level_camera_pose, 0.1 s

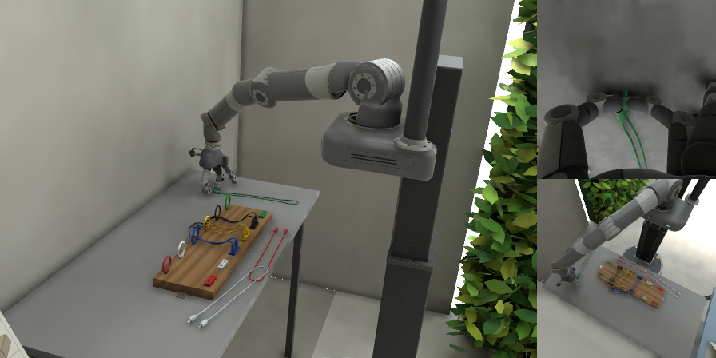R -171 847 2000, 1 100 0, 45 0 89, 4, tips 0 -17 156, 30 120 161, 0 11 158, -30 119 162. Base. Camera 851, 2 37 93, 100 -6 0
R457712750501600500545500589004t500500500i500500500m500500500r500500500 B500500500

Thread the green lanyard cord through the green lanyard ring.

R457712750501600500545500589000t500507498i500492506m500492496r500492506
